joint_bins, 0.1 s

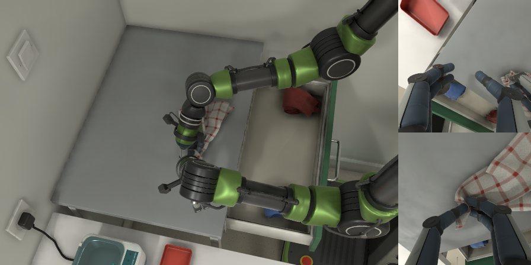R joints -26 23 66 32 -64 123, 571 73 162, 0 0 -100, -27 -96 0, 0, tips 0 -2 142, 12 11 144, -12 11 145. L joints 9 2 106 34 -86 123, 508 225 233, 0 0 -100, 61 -79 0, 38, tips 0 28 145, 12 -27 147, -12 -27 147. Torso joints 684. Base. Camera 304 627 1277, 20 -48 -85, -96 -28 -7

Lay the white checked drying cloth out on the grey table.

128 125 137 126 128 128 0 128 128 128 128 128 128 128 128 128 128 128 128 128 128 128 77 128 128 128 128 128 128 128 128 128 128 128 128 128
